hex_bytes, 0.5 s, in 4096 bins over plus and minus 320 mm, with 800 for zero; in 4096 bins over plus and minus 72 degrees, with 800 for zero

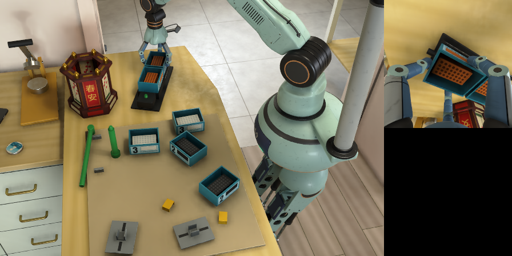R -133 973 1380, 1 100 0, -16 0 -99, 80, tips 0 -43 146, 43 26 146, -43 25 146. Base. Camera 1046, 0 70 71, 100 -1 0

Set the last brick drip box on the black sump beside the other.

7FF8008038008008006358007CB8058A682A81B75C82A81A800800800
